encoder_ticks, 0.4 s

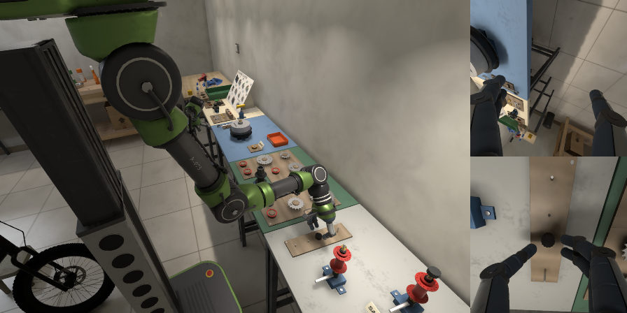R joints -2 13 71 140 87 96, 543 -272 875, 1 0 -100, 0 100 0, 36, tips 0 -27 145, 12 26 147, -12 26 147. L joints 47 6 93 -28 -99 -44, 377 610 954, 33 34 -88, -94 6 -33, 126, tips 0 75 145, 12 -74 147, -12 -74 147. Torso joints 784. Camera 61 -650 1620, 33 76 -56, 89 -44 -8
2021,2199,2858,3642,3037,3139,36,0,-27,145,12,26,147,-12,26,147,2583,2116,3110,1731,919,1543,126,0,75,145,12,-74,147,-12,-74,147,784

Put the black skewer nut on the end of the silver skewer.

2024,2213,2801,3638,3007,3161,36,0,-28,145,12,26,147,-12,26,147,2583,2116,3110,1731,919,1543,126,0,75,145,12,-74,147,-12,-74,147,784
